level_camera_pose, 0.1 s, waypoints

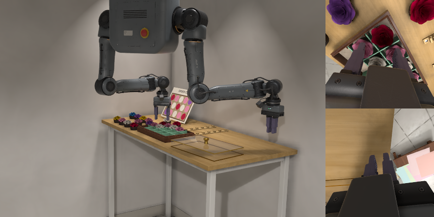R 523 413 1889, 0 100 0, 67 0 -74, 16. L 2 442 2332, 0 100 0, 97 0 -24, 60. Base. Camera 1299, 0 16 99, 100 -1 0
R631603722500600500567500426016 L500611833500600500597500476060 B500500500

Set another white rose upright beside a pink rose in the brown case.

L503611845500600500597500475060
